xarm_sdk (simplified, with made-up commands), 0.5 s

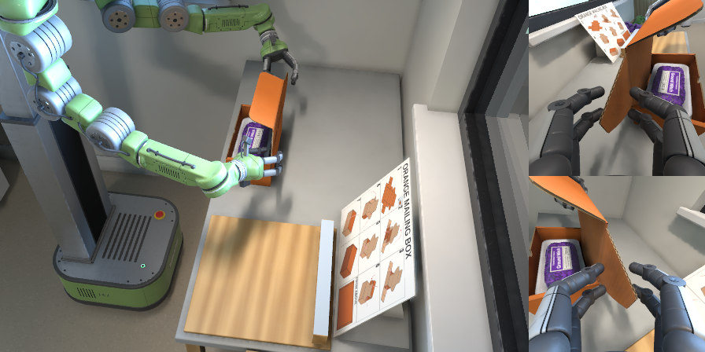R 639 -141 964, 48 77 -42, 88 -41 25, 34, tips 18 -25 147, 18 25 147, -18 26 147, -18 -25 146. L 643 211 965, 43 -79 -42, -90 -37 -22, 34, tips 19 25 146, 18 -25 147, -18 -25 147, -18 25 146. Base. Camera 751 -1210 2104, -8 66 -75, 99 13 1
right.set_servo_cartesian([638.5, -141.2, 963.6, 149.0, -60.5, 92.6])
right.set_gripper_position(230)
right.move_thumb(18.4, -24.9, 147.0)
right.move_index(18.4, 25.3, 146.6)
right.move_middle(-18.4, 25.6, 146.6)
right.move_ring(-18.4, -24.7, 146.5)
left.set_servo_cartesian([643.1, 211.3, 964.6, -152.7, -61.5, -91.8])
left.set_gripper_position(231)
left.move_thumb(18.7, 24.9, 146.2)
left.move_index(18.4, -25.4, 146.5)
left.move_middle(-18.4, -25.2, 146.8)
left.move_ring(-18.4, 25.2, 146.4)
base.move(0.0, 0.0, 0.0)

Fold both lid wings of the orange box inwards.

right.set_servo_cartesian([652.7, -150.0, 963.5, 149.0, -60.5, 92.6])
right.move_thumb(18.4, -25.7, 147.2)
right.move_index(18.4, 25.9, 146.6)
right.move_middle(-18.4, 25.4, 146.9)
right.move_ring(-18.4, -24.8, 146.4)
left.set_servo_cartesian([657.1, 202.1, 965.0, -152.7, -61.5, -91.8])
left.move_middle(-18.4, -25.3, 146.8)
left.move_ring(-18.4, 25.3, 146.3)
base.move(-11.0, 6.9, 0.0)
